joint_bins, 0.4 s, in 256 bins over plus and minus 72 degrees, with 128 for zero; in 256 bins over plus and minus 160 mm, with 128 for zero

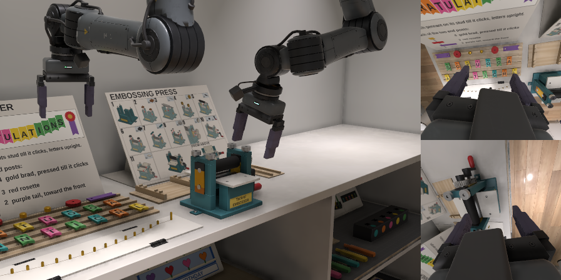R joints -9 28 -92 113 82 -65 100, 104 -82 173, 26 0 -96, -96 -1 -26, 94. L joints -9 0 1 112 -2 -97 -15, 400 246 253, 10 0 -99, -29 -96 -3, 94. Torso joints 786. Base. Camera -635 790 413, 70 -69 -20, -70 -71 1

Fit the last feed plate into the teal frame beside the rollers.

95 149 172 151 79 116 143 255 128 128 128 128 128 128 128 255 127 128 128 128
